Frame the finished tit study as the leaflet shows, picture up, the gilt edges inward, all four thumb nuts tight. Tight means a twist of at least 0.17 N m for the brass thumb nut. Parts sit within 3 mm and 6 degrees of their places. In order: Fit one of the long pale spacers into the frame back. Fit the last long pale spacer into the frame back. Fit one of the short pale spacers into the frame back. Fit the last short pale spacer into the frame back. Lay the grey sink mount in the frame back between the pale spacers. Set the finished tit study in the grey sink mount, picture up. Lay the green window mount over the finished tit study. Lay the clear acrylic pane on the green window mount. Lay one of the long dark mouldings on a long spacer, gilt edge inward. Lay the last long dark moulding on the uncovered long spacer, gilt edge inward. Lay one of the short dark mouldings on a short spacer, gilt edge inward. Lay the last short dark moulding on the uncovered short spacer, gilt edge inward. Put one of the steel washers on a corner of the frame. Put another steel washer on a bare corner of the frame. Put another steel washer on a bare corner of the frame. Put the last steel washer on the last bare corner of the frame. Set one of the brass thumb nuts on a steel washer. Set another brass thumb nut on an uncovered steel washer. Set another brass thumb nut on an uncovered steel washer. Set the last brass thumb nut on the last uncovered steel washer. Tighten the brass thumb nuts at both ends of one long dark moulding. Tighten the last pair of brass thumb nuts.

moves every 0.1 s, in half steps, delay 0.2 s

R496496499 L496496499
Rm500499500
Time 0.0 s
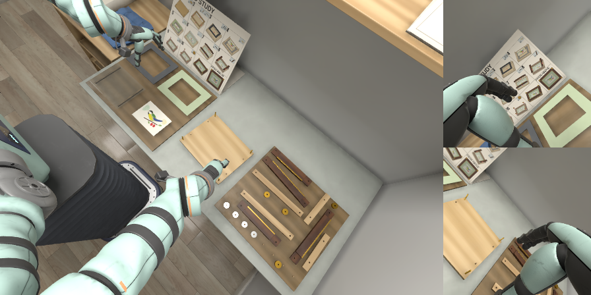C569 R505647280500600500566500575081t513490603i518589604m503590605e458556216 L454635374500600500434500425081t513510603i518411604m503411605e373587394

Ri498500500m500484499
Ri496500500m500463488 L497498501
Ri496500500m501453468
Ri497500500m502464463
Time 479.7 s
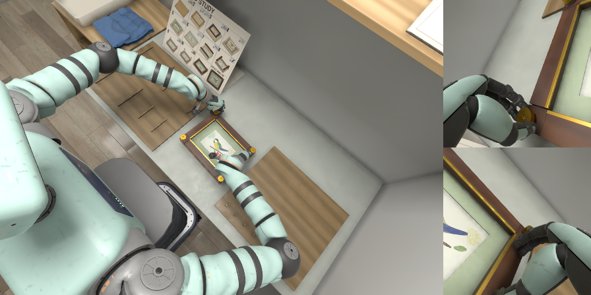C569 R536706309500600500574500567060t511502604i520576605m505573604e549641228 L511705366500600500402500482014t516475604i522447606m505450604e420634368

L502498497499520502500i491517493
L502498497500526500500t501470486i490515494
L502496497500528500500
L501498498500528500500t501472487m501512494
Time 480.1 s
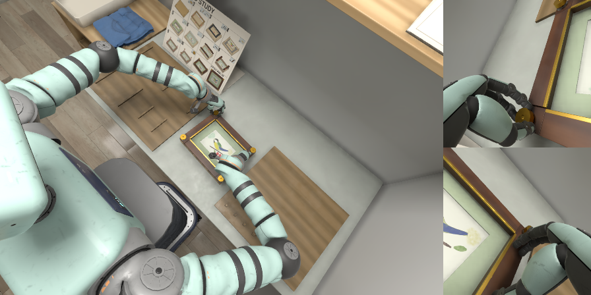C569 R536706309500600500574500567060t511503604i520576605m505573604e549641228 L511705366500600500400500496013t515474604i522448606m503449605e420633368

L501498498500530500500
L501498498500524500500
Lt498472487
hold
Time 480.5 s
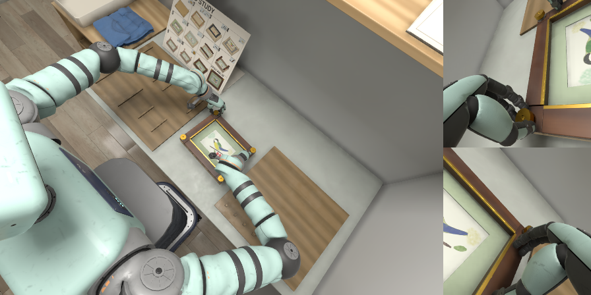C569 R536706309500600500574500567060t511502604i520576605m505573604e549641228 L511705366500600499401500515013t517474604i521447606m503450604e421634367

L501498496t496472487m502510495
hold
hold
L501498496502514501500
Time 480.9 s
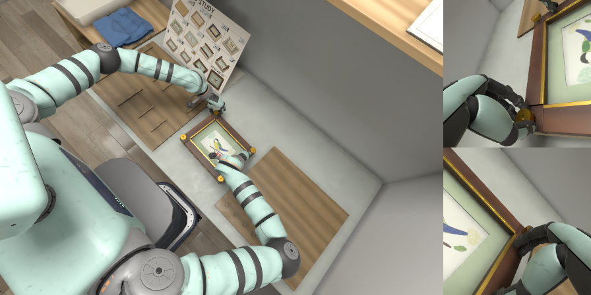C569 R536706309500600500574500567060t511502604i520576605m505573604e549641228 L511705366500600500401500515013t516474604i521447606m504449605e421635367

L501498496502526501500t496472487
L501498496500528500500
L499498497500528500500
L499498497500530500500t495472487
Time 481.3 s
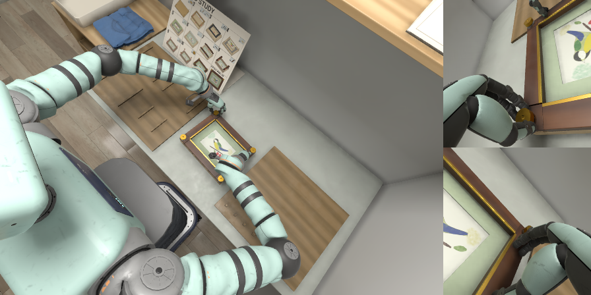C569 R536706309500600500574500567060t511502604i520576605m505573604e549641228 L511705366500600500405500531014t515474604i521447606m504449605e421637366

L499498497500528500500
L501498496502518501500
hold
hold
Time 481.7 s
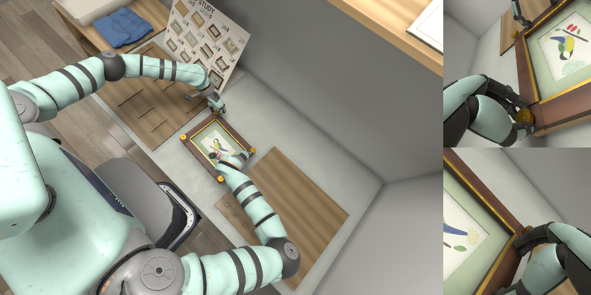C569 R536706309500600500574500567060t511502604i520576605m505573604e549641228 L511705366501600500411501545014t514474604i521447606m504448605e424639364

L499498497t498479492i497514495m500509496
L499498497499496502500t499492498i499505499m501503499
L499498497501490503500t500501500i500499500m500499500
L499498497502482501500t500501500i500498500
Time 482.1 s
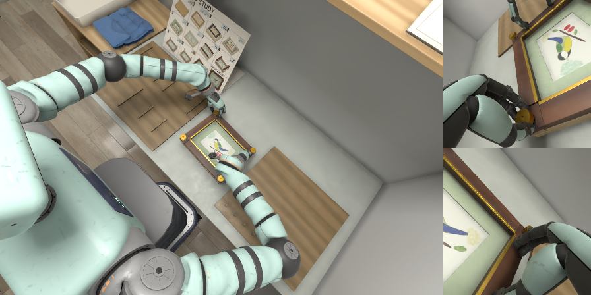C569 R536706309500600500574500567060t511502604i520576605m505573604e549641228 L511705366500600500410500544015t513475604i521447606m503448605e424639364

L499498497500466500500t500501500i499498500m500498500e488478514
L498498499500452500500t500501500i499498500m500498500
L498498499500444500500t500504500i500494500m500494500
L498498499500444500500t500505500i499494499m501494500
